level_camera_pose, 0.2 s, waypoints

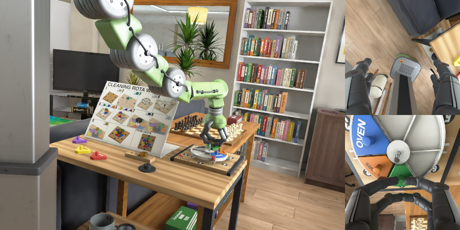R 217 367 1213, 11 97 20, -88 0 48, 6, tips 19 -13 131, 18 10 131, -18 6 129, -18 -6 129. L -628 231 1029, -1 100 0, 89 0 45, 126, tips 18 74 147, 18 -74 147, -18 -74 147, -18 74 147. Base. Camera 422, 2 20 98, 100 -9 0
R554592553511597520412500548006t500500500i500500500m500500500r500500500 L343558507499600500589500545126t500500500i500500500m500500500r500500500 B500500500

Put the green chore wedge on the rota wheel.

R554593553511597520412500548000t500510495i499484491m500489492r500511492 L343558507500600500590500544126
